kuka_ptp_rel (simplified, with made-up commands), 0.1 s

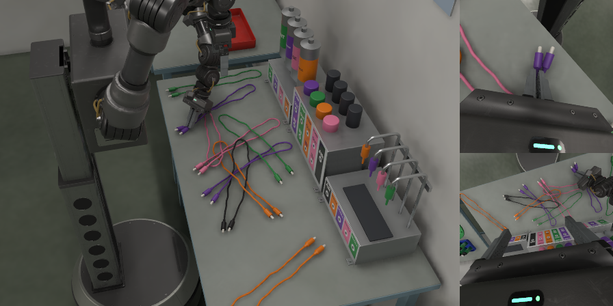R joints 163 11 -125 115 -40 57 -163, 373 -98 507, 0 0 -100, 0 100 0, 110. L joints 80 36 -122 114 -49 7 -163, 308 189 20, -42 -28 -86, -56 83 1, 4. Torso joints 786. Base. Camera 114 -1380 1420, 16 69 -70, 97 -22 -1

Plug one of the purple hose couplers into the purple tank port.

L: GRIP(0.0)
